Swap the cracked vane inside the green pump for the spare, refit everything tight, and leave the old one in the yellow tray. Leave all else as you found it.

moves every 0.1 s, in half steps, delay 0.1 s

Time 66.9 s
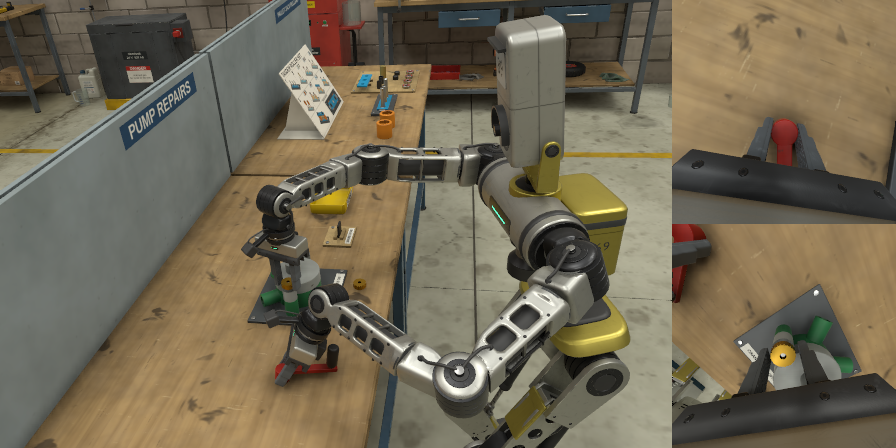C531 R457696515500600500427500568039e508647566 L454716466447585500505503600031e536678417

R500502500500610500500
R500500500500610500500
R500500500500612500500
R500500500500612500500
R500500500500612500500
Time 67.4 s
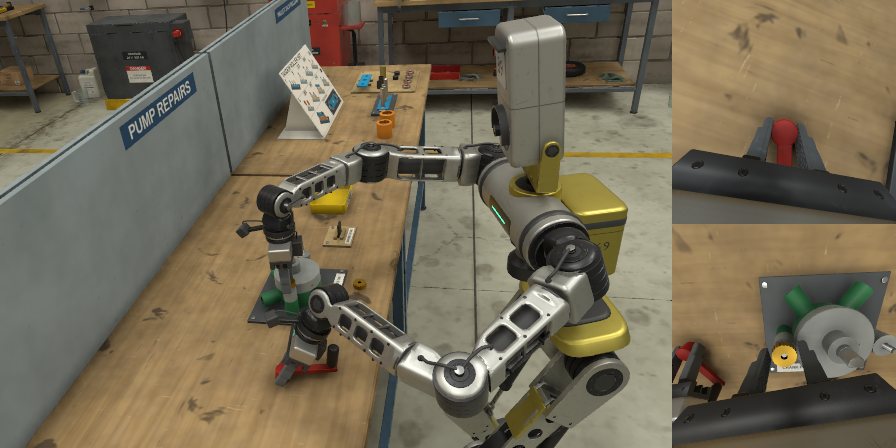C531 R457697515500600500521500598039e508647566 L454716466447585500505503600031e536678417

R500500500500612500500
R500500500500612500500
R500500500500612498500
R500500500500612498500
R500500500500612500500
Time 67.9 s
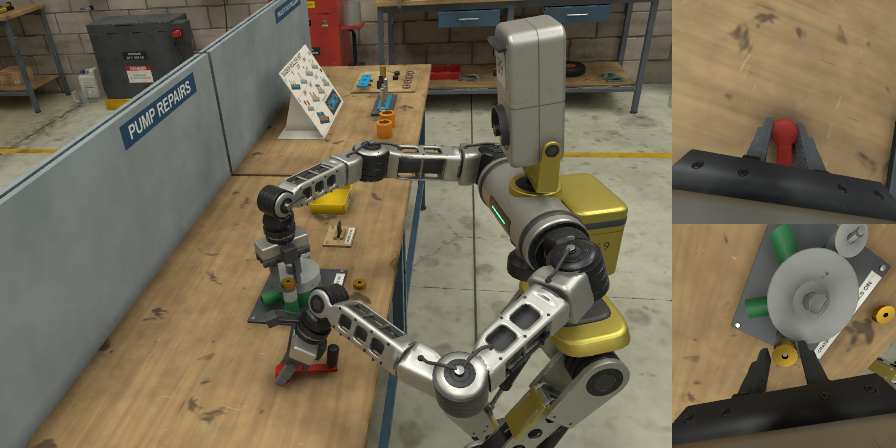C531 R457697515500600500591500541039e508646566 L454716466447585500505503600031e536678417

R500500500500612500500
R500500500500604500500
R500500500500564500500
R500500500500524500500
hold
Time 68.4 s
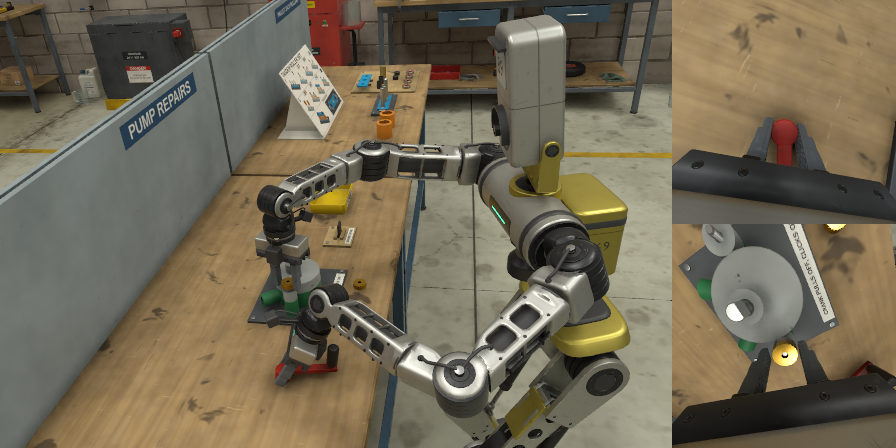C531 R457697515500600500588500453039e508646566 L454716466447585500505503600031e536678417

R500500500500500500461
hold
hold
hold
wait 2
R498500502500454500500
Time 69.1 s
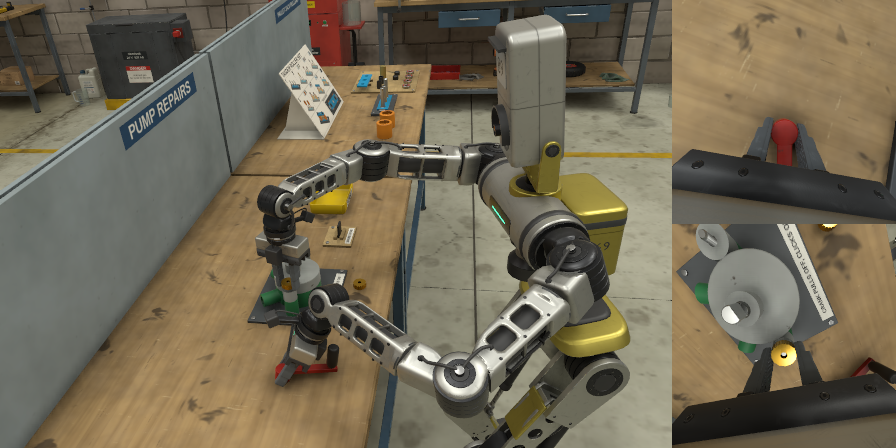C531 R457697515500600500588500452031e508646566 L454716466447585500505503600031e536678417

R498500502500406500500
R498498502500388500500
R498498502500388500500
R498500502500388500500
R498500502500386500500
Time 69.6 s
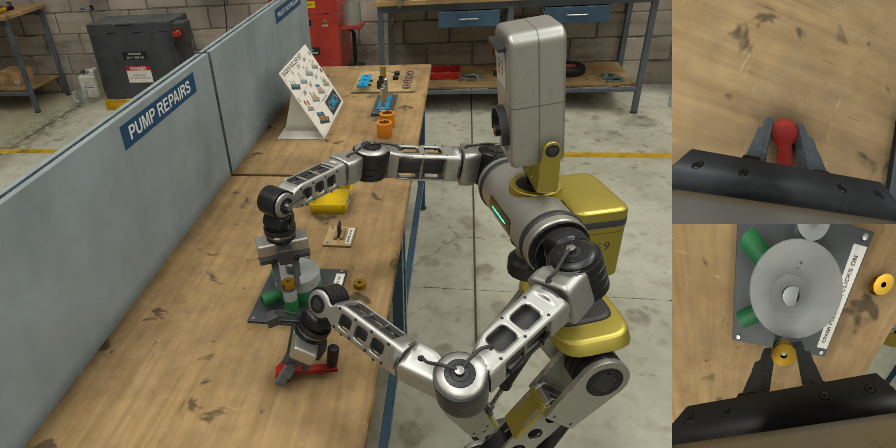C531 R457697515500600500594500534031e508646566 L454716466447585500505503600031e536678417

R496500502500386502500
R496500502500386502500
R496500502500386500500
R496500502500388502500
R496500502500388502500
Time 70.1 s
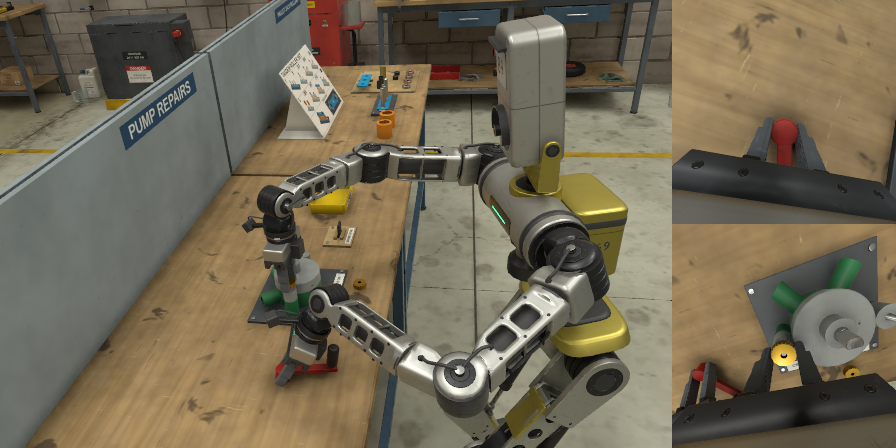C531 R457697515500600500508500600031e508647566 L454716466447585500505503600031e536678417

R496500500500386502500
R496498500498386502500
R496498500498386500500
R496498500498386500500
R496498500498386500500
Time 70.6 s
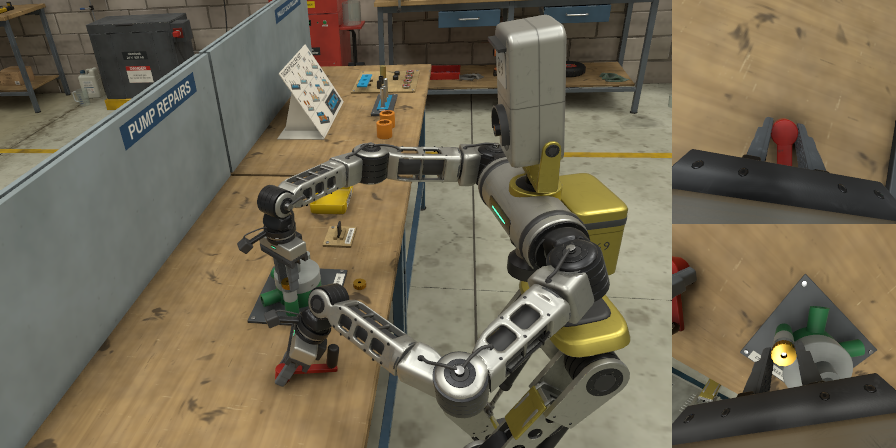C531 R457697516500600501418500557031e508648566 L454716466447585500505503600031e536678417

R496500500498388500500
R496500500498388500500
R498500500498386500500
R498500500498386500500
R498500500498386500500
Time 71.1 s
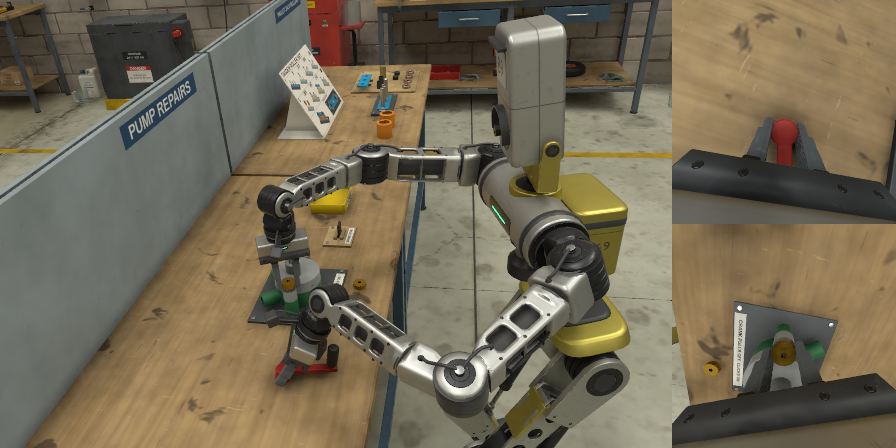C531 R457696516500600500405500468031e508648566 L454716466447585500505503600031e536678417

R498498500500386500500
R498498500500386500500
R498498500500388500500
R498498500500388500500
R498498500500386500500
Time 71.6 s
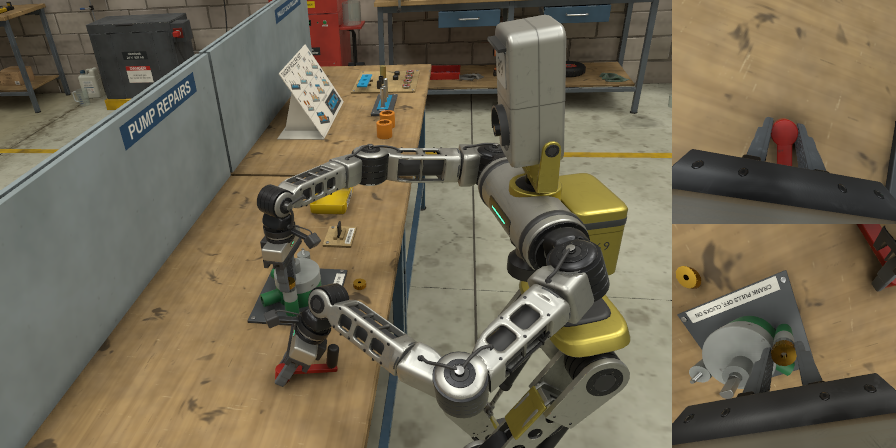C531 R457696515500600500480500402031e508649566 L454716466447585500505503600031e536678417

R498498500500386500500
R500498500500394500510
R498498500500434500508
R500500500500482500500
R500500500500542500500
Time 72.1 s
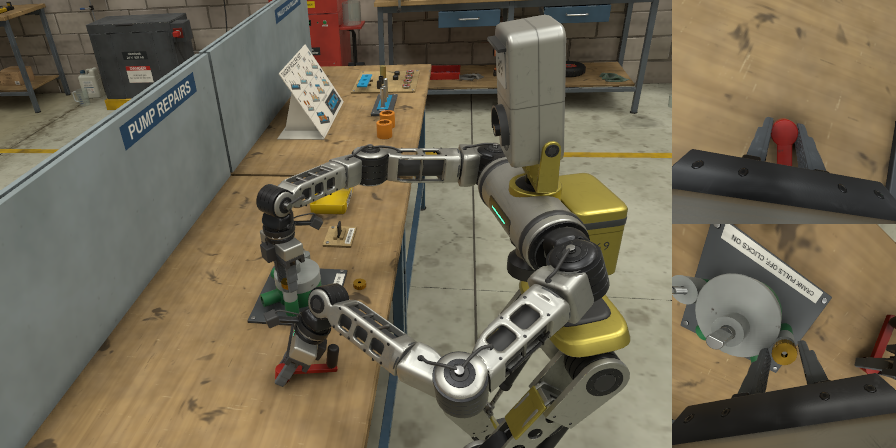C531 R457696515500600500556500417039e508649566 L454716466447585500505503600031e536678417

R500502500500588500500
R500500500500608500500
R500500500500610500500
R500500500500612500500
R500500500500612500500
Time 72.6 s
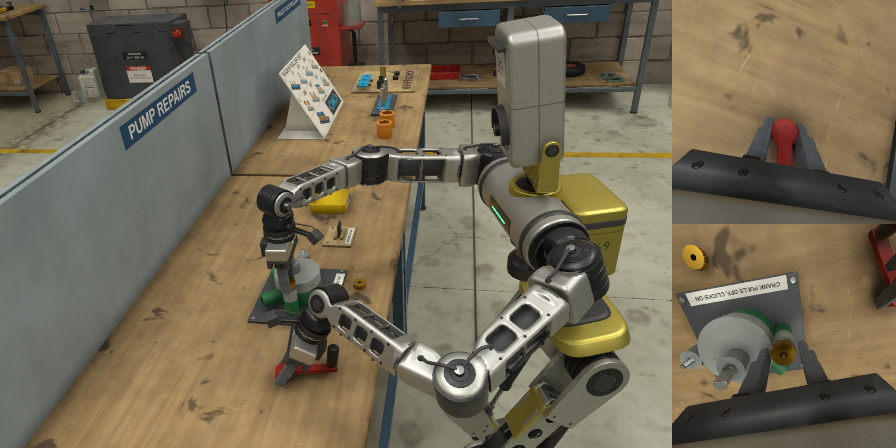C531 R457696515500600500467500406039e508649566 L454716466447585500505503600031e536678417

R500500500500612500500
R500500500500612500500
R500500500500612500500
R500500500500612500500
R500500500500610500500
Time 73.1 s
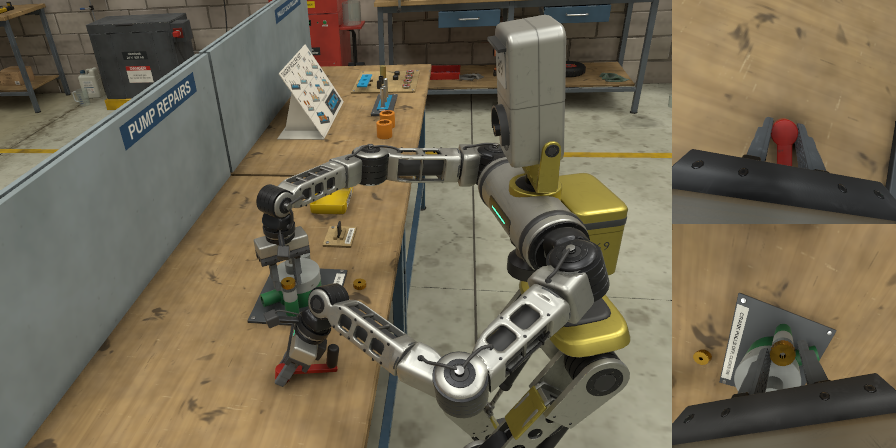C531 R457696515500600500402500481039e508648566 L454716466447585500505503600031e536678417

R500500500500610500500
R500500500500612500500
R500500500500612500500e502490502
R500500500500612500500
R500498500500612500500
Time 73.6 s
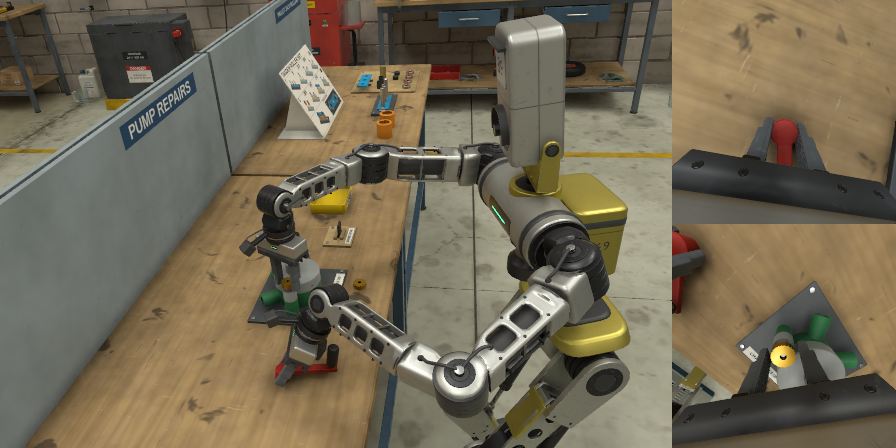C531 R457696515500600500426500567039e508648566 L454716466447585500505503600031e536678417

R500500500500612500500
R500500500500612500500
R500500500500612500500
R500500502500612500500
R500500502500612500500
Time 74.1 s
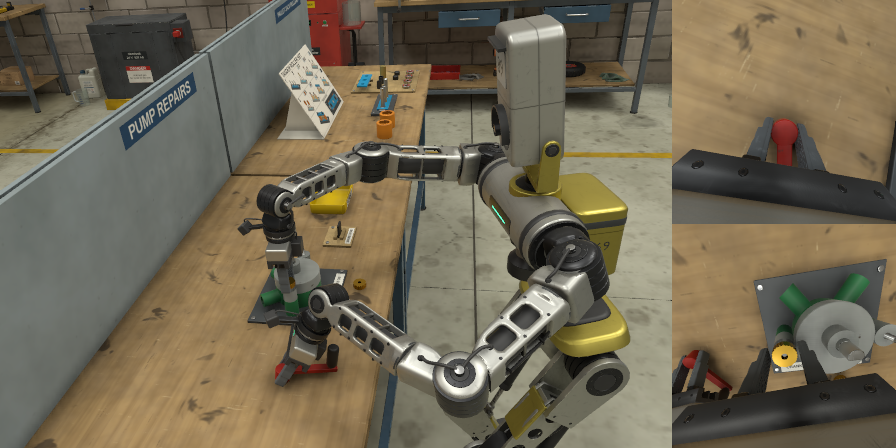C531 R457696515500600500521500598039e508647566 L454716466447585500505503600031e536678417

R500500500500610500500
R500500498500610500500
R500500498500612500500
R500500500500612498500
R500500502500612498500
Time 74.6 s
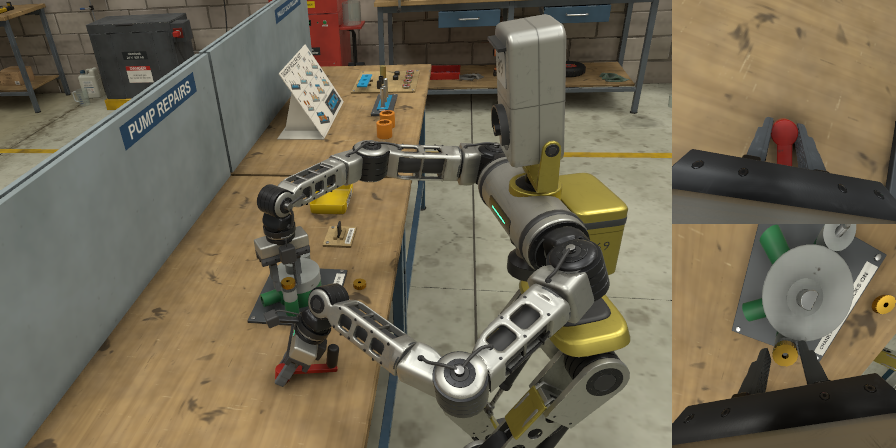C531 R457696515500600500598500522039e508646566 L454716466447585500505503600031e536678417

R500500500500612500500
R500500500500604500500
R500500500500566500500
hold
hold
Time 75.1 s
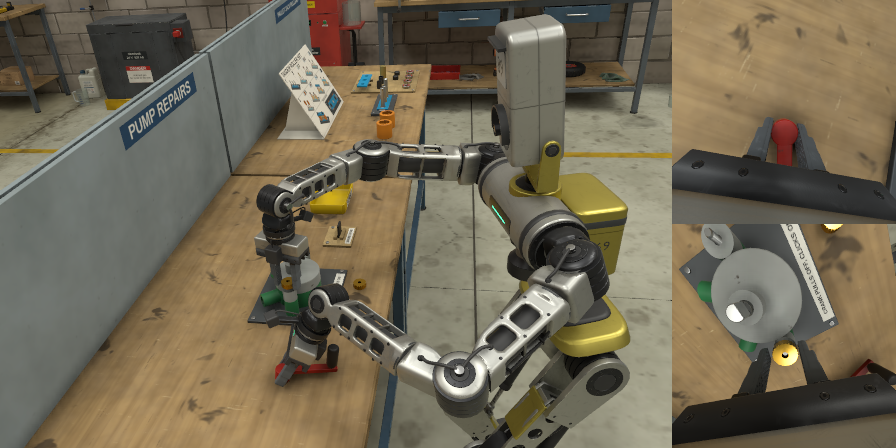C531 R457696515500600500588500453039e508645566 L454716466447585500505503600031e536678417

R500500500500500500461
hold
hold
hold
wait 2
R498500502500454500500
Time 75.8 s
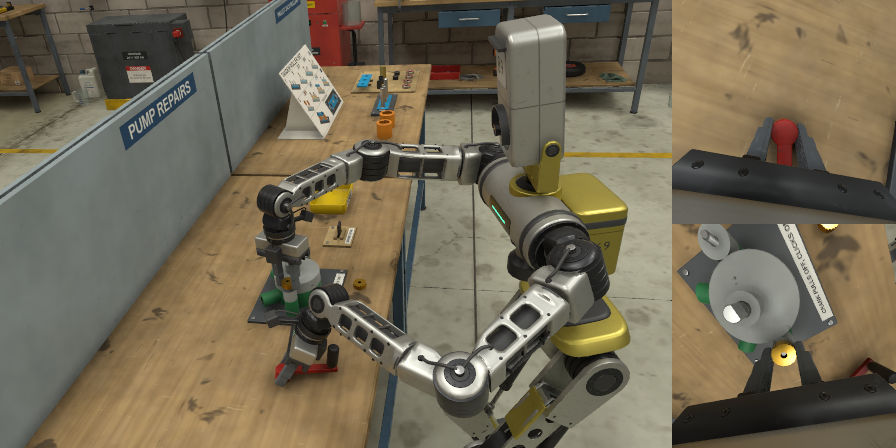C531 R457696515500600500588500453030e508645566 L454716466447585500505503600031e536678417

R498500502500408502500
R498500502500388502500
R498500502500388500500
R498500502500388502500
R498500502500388502500
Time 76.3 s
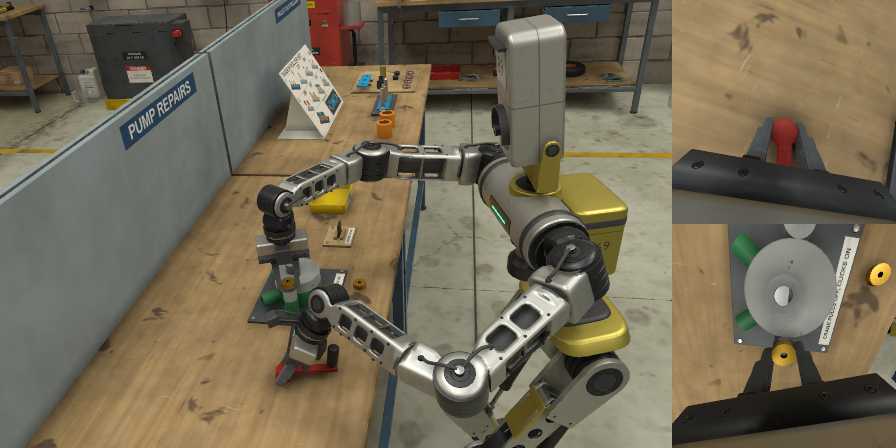C531 R457696515500600500597500525030e508646566 L454716466447585500505503600031e536678417

R496500502500388500500
R496500502500388500500
R496500502500388502500
R496500502500388502500
R496500502500388502500
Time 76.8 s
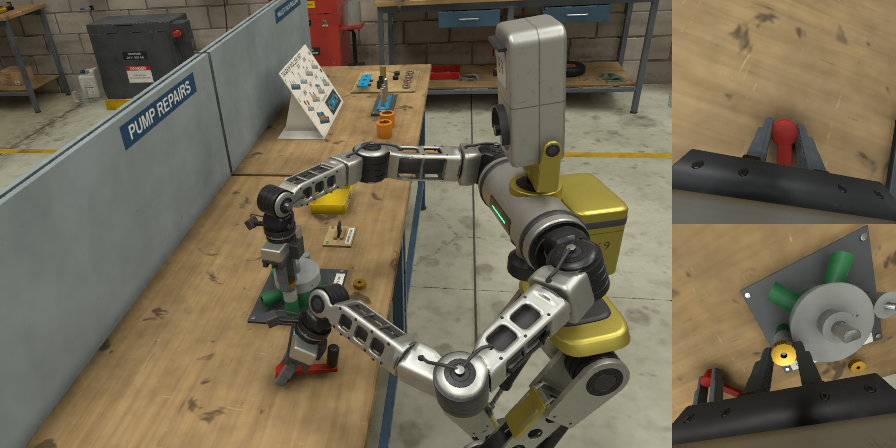C531 R457696515500600500518500598030e508647566 L454716466447585500505503600031e536678417

R496500500498388502500
R496500500498388500500
R496500500498388500500
R496500500498386500500
R496500500498386500500
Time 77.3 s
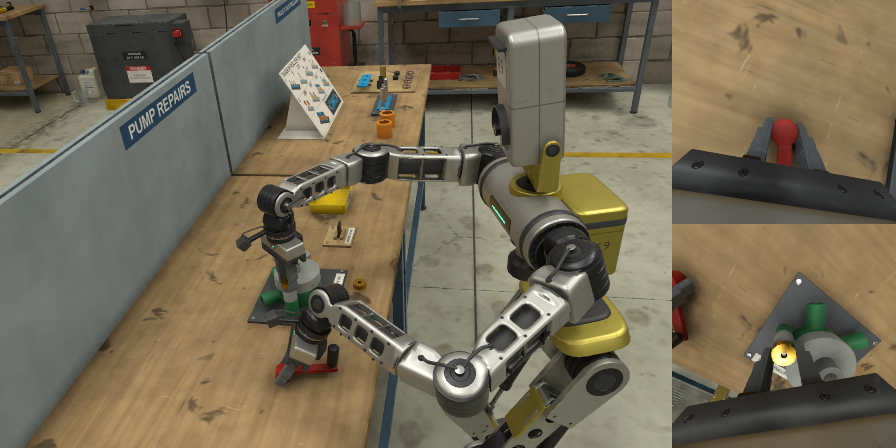C531 R457696516500600501432500573030e508647566 L454716466447585500505503600031e536678417

R496500500498388500500
R498500500498388500500
R498500500498388500500
R498500500498388500500
R498500500498388500500
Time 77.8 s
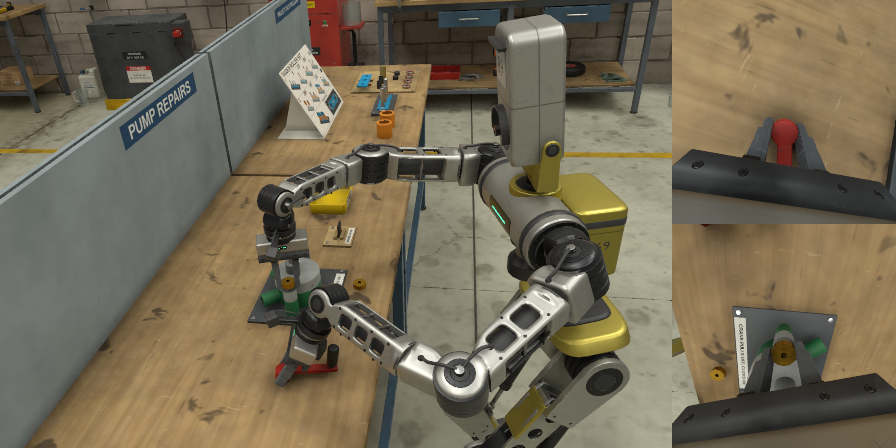C531 R457696516500600500403500478030e508648566 L454716466447585500505503600031e536678417

R498500500500388500500
R498500500500388500500
R498500500500388500500
R498500500500388500500
R498500500500386500500
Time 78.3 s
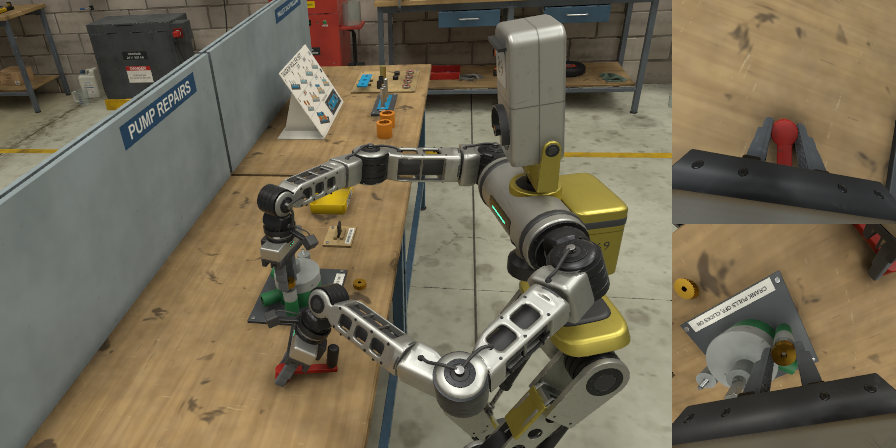C531 R457696515500600500479500402030e508648566 L454716466447585500505503600031e536678417

R498500500500386500500
R498500500500396500510
R498500500500434500509
R500500500
R502500500500496500500
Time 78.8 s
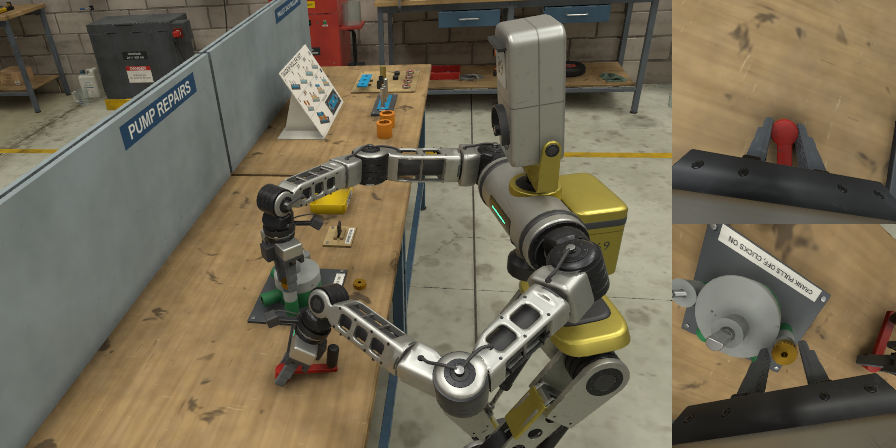C531 R457696515500600500556500417039e508649566 L454716466447585500505503600031e536678417

R500500500500508500500
R500500500500546500500
R500500500500588500500
R500500500500608500500
R500500500500612500500
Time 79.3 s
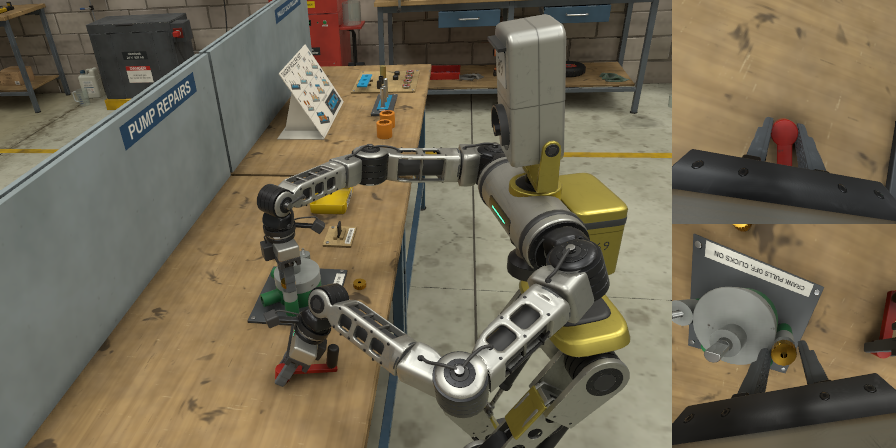C531 R457696515500600500528500404039e508649566 L454716466447585500505503600031e536678417

R500500500500612500500
R500500500500612500500
R500500500500610500500
R500500500500610500500
R500500500500612500500
